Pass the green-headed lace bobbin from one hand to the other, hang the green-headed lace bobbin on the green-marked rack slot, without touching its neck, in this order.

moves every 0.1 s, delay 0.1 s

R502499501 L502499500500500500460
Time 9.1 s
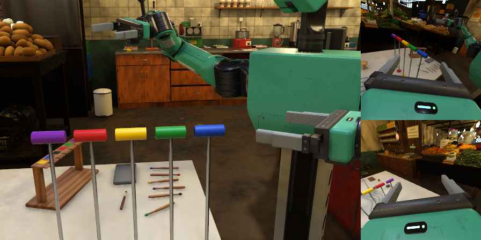C517 R443508498428506431431485571110e495532625 L539544385422507562562499578110e639602388

L500501504500499499460
R502499500 L498504509500497497460
L495510517500493493460
L492517525500489490475
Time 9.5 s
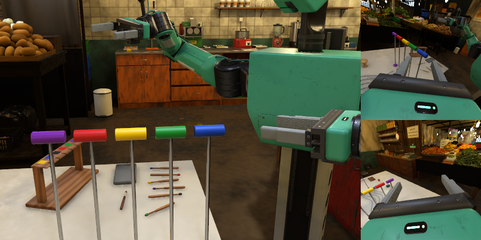C517 R443509498428506431431485571110e496532625 L538545387420510560560496580047e640603388

L490521531500487488500
L489522533500487487500
L488523533499487487500e506499499
L487524534499486487500e499499499
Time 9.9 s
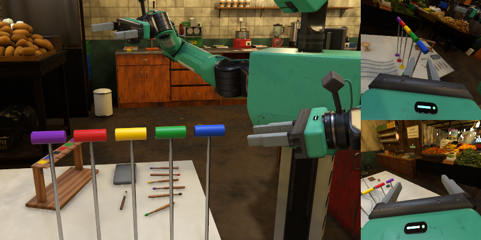C517 R444508498428506431431485571110e495532625 L532555401414525543541487590032e647604389

L486525534500486487500
L485526534500486487500
L484526534499485487500
L484527534499485488500
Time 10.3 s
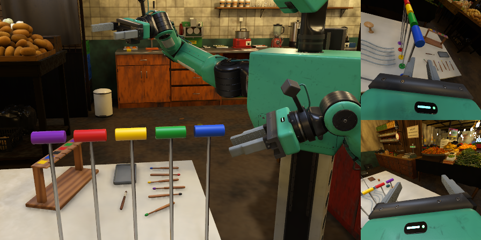C517 R443509498428506431431485571110e495532625 L525566416413543525518481597032e644603388

L484528534499485488500e463503509
L483528534499485487500
L483528534499485488500
L482530535499485488500
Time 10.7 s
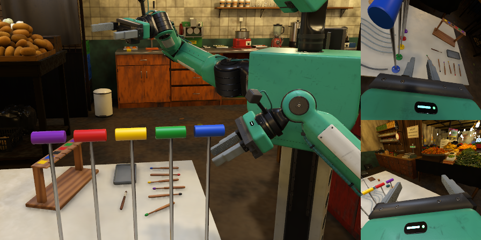C517 R443509498428506431431485571110e495532625 L517579431419558505492481598032e628604391

L482530535499485488500
L481529535499485488500
L481529535499485488500e453483515
L481530535499485488500e453466508
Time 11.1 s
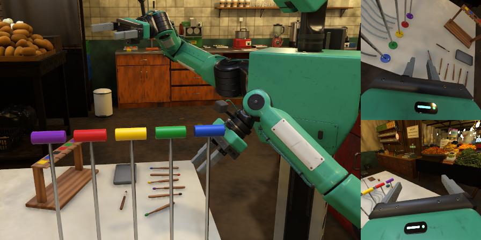C517 R443509498428506431431485571110e495532625 L508592446432572487467486593032e607604401

L480531533499485489500e453461510
L480532533499485489500e452462518
L481533531499486489500e455464523
L483533527499487490500e460466525
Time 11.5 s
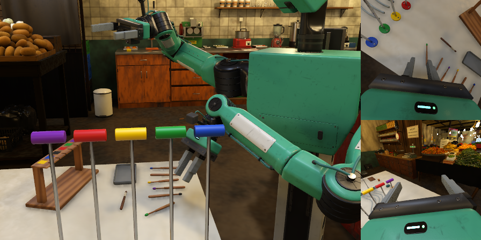C517 R443509498428507431431485571110e495532624 L499607461450582472445495584032e586589406

L488530518500491494500e473474518
L496523508500496498500e489488507
L501514501
L502505500501500500500
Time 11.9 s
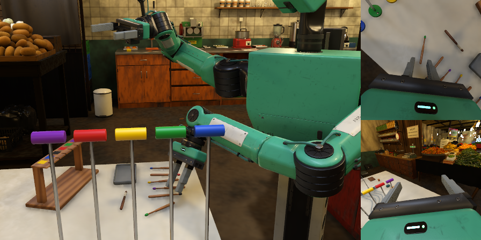C517 R443509498428506431431485571110e495532624 L494619467460585466436501577032e575578413

hold
hold
hold
hold
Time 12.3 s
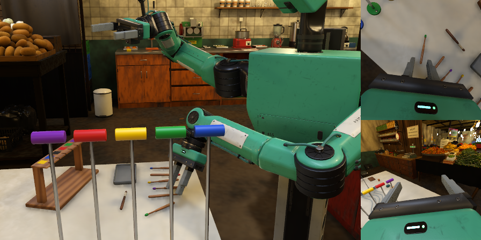C517 R443509498428506431431485571110e495532624 L494620467460586467436500577032e575579413

L502498500
hold
L502498501
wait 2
L501500500
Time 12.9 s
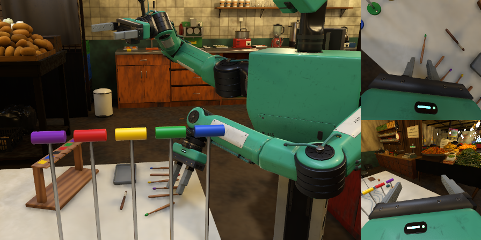C517 R443509498428506431431485571110e495532624 L495620467460586467436500577032e575579413

L499503499500501500500
L496509498
L495515497500501500500
L495519498500501500500
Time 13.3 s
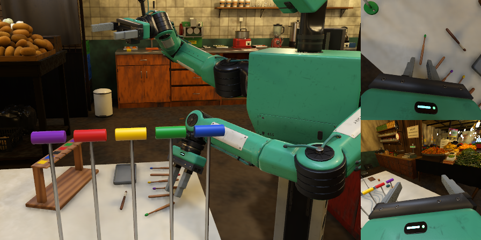C517 R443509498428506431431485571110e495532624 L493623467460586467437500577032e575579414

L497517499
L500512500500501501500
L501506500
hold
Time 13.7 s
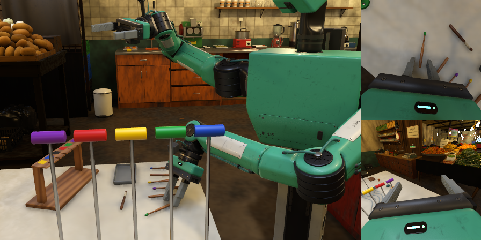C517 R443509498428506431431485571110e495532624 L492630466459585468438500578032e576582414

hold
L501499500500500500468
hold
hold
hold
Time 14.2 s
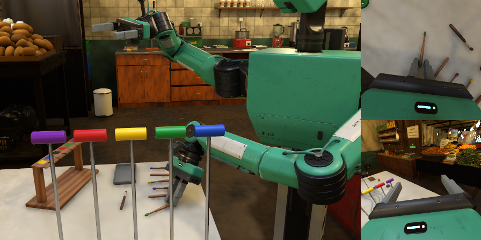C517 R443509498428506431431485571110e495532624 L492630466459585468438500578007e576583414

hold
hold
R501503499500500498460 L502494501
R501508497501501494460 L501489501
R500516494502502489460 L499480500500501501500
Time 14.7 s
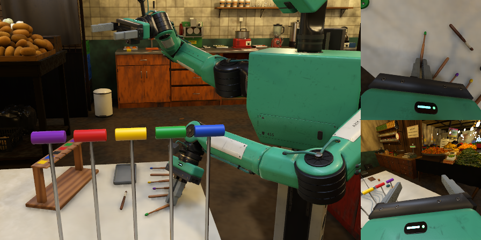C517 R443509498428507431431485571102e495532624 L492629466459585468438500578006e576582414

R500523491502502485460 L496473499500502502500
R499525490502502483462 L490471498499506504500
R499526490502502482500e481498486 L484473499498509506500
R500527489503503482500 L480478498497511507500
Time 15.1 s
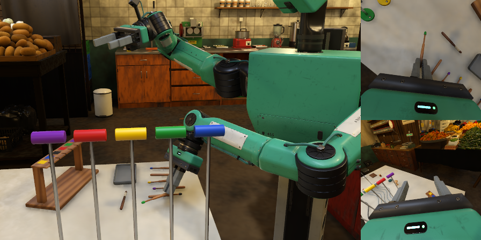C517 R442519494429524433431498572070e490529621 L489619466455584469442498581006e575577413

R501527489503503482500 L479484498497512507500
R501527489503502482500 L480485498497512508500
R501526490502502482500 L481485498498511508500
R501526490502502482500 L480485498498511508500
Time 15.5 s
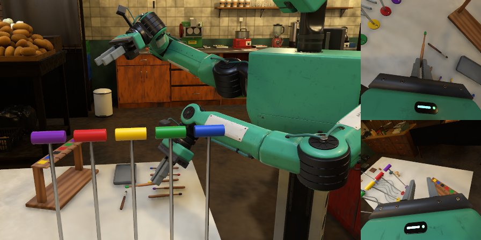C517 R442531489437546437435514575032e481529614 L480611465442577475457497590006e575572411

R501526490503502482500 L480485498498511507500
R501526489503503482500 L480485499498512507500
R501526489502503482500 L481485499497512508500
R502526490502502482500 L481485499497512508500
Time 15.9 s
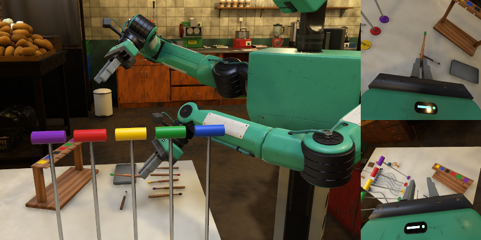C517 R441543485450564441444528578032e473532607 L471605464431570483473496596006e576570409

R503525490503502482500 L481485499498512508500
R502525490503503482500 L481485499498511508500
R501525489502503482500 L481485499498511508500
R502524489502502482500 L482485499498512507500
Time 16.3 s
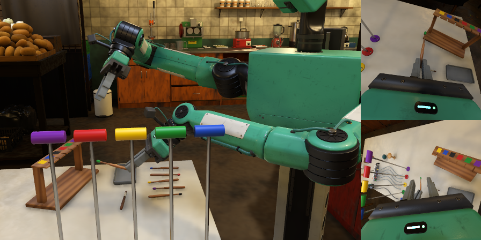C517 R442555480468578446457539581032e465537599 L462599464421561494491498600006e577568407

R502524490502502483500 L482485499498511507500
R502525490503502483500 L483486499498510507500
R503525489503502482500 L486488500498509507500e497492501
R503526488502503483500 L491491500498507505500e499494500
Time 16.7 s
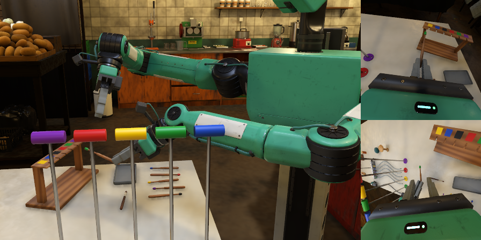C517 R442567475489585449471546584032e459544592 L453593464415552506507501600006e576566407

R503527487502503484500 L495494500499504503500e499497501
R503523489501501489500 L499496500e499499501
R503517491501500494500
R502508496
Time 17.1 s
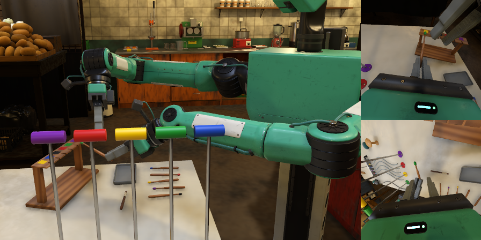C517 R442579469508587452485549586032e455551586 L450591463413548511514503599006e576564407

R502501499
hold
hold
hold
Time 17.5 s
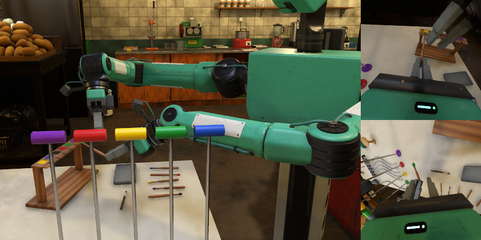C517 R443581468510587452486549586032e455553584 L450591463413548511514503599006e576564407

L501499501500501500500
hold
R502498501
L502499500
R502498500
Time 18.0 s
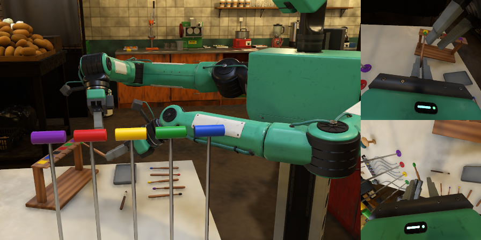C517 R443581468510587452485549586032e455553584 L450591464413548511515503599006e576564407

R502498500
hold
hold
R501503495500500499500
R500507490
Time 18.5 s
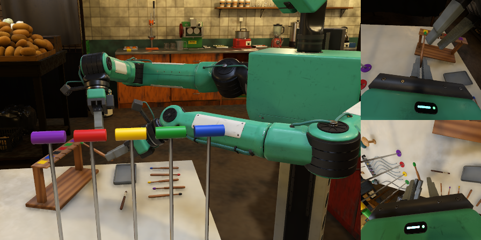C517 R443581468510587452486549586032e455553584 L450591464413548511515503599006e576564407

R500512487500500498500
R501515487
R502515489
R503511493e498505494
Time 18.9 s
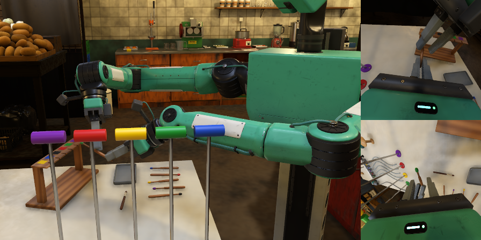C517 R442587462512587452487549586032e452558579 L450591463413548511515503599006e576564407

R503505497e499502497
Re499500497
hold
R501498501500500500468
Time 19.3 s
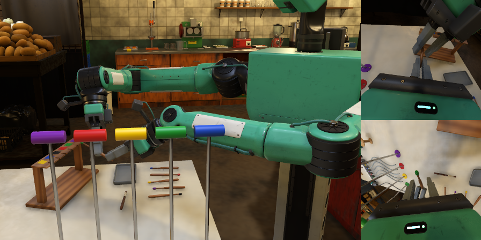C517 R443589461512587452487549586032e452559578 L450591464413548511515503599006e576564407

hold
hold
hold
hold
